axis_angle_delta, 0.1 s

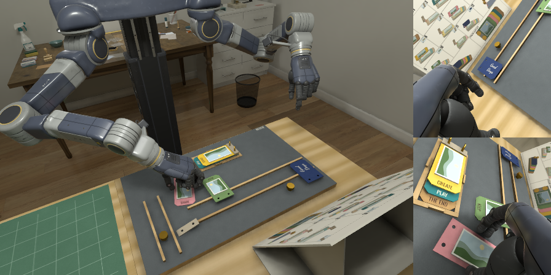R 490 -84 38, 0 1 -100, 32 95 1, 51, tips 15 13 124, 23 80 125, 7 80 125, -10 40 66, -22 39 60. L 446 343 163, 0 0 -100, -91 42 0, 35, tips 15 -12 124, 15 -82 125, 6 -43 74, -10 -40 66, -22 -40 59. Base. Camera 955 -198 571, -73 31 -61, 44 90 -6

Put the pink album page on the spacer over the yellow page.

right position: 0.0 0.0 -0.5; gripper: 5.1; thumb: 0.0 0.0 0.0; index: 0.0 0.0 0.0; middle: 0.0 0.0 0.0; ring: 0.0 0.0 0.0; little: 0.0 0.0 0.0
left position: 0.0 0.0 0.0; index: 0.0 0.0 0.0; middle: 0.0 -0.1 0.1; ring: 0.0 0.0 0.0; little: 0.1 0.0 -0.1
base: 0.0 0.0 0.0
